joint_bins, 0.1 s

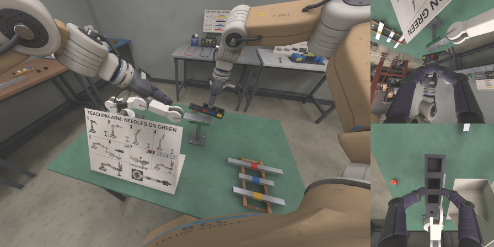R joints 124 31 -127 83 -67 31 -1, 472 -296 231, 7 11 -99, -79 61 1, 27, tips 0 -20 145, 0 23 146. L joints 103 5 -75 77 -64 11 3, 437 -104 341, 12 -68 -72, 98 21 -3, 0, tips 0 8 146, 0 -1 145. Torso joints 555. Base. Camera 95 -30 586, 65 -25 -72, -36 -93 0

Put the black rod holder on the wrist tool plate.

127 127 129 128 128 127 129 25 128 128 128 128 128 128 128 128 128 128 128 128 128 0 128 128 128 128 128 128 128 128 128 128
